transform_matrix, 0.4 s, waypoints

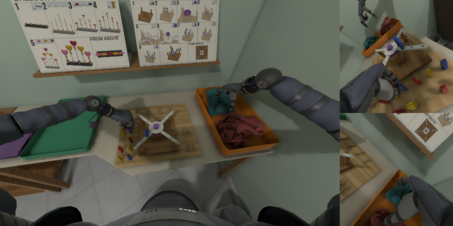R 564 -286 220, 0 1 -100, 95 32 0, 92, tips 15 -7 124, 24 101 125, 6 100 125, -10 40 66, -21 40 60. L 489 233 88, 0 0 -100, -17 99 0, 0, tips 15 -37 124, 16 -57 125, 6 -44 70, -10 -40 61, -21 -39 56. Base. Head 0 49. Camera 129 0 631, 66 0 -75, 0 -100 0
right matrix: -0.316 0.949 -0.001 0.564 0.949 0.316 0.006 -0.286 0.006 0.001 -1.000 0.220; gripper: 0.092; thumb: 0.015 -0.007 0.124; index: 0.024 0.101 0.125; middle: 0.006 0.100 0.125; ring: -0.010 0.040 0.066; little: -0.021 0.040 0.060
left matrix: -0.986 -0.168 0.003 0.489 -0.168 0.986 -0.002 0.233 -0.002 -0.003 -1.000 0.088; gripper: 0.000; thumb: 0.015 -0.037 0.124; index: 0.016 -0.057 0.125; middle: 0.006 -0.044 0.070; ring: -0.010 -0.040 0.061; little: -0.021 -0.039 0.056
base: 0.000 0.000 0.000
head: 0.000 0.853

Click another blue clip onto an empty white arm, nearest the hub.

right matrix: -0.316 0.949 -0.001 0.564 0.949 0.316 0.006 -0.286 0.006 0.001 -1.000 0.221
left matrix: -0.962 -0.274 0.004 0.495 -0.274 0.962 -0.002 0.204 -0.004 -0.003 -1.000 0.171; thumb: 0.017 -0.050 0.119; index: 0.019 -0.045 0.120; middle: 0.006 -0.044 0.066; ring: -0.010 -0.041 0.058; little: -0.021 -0.039 0.053
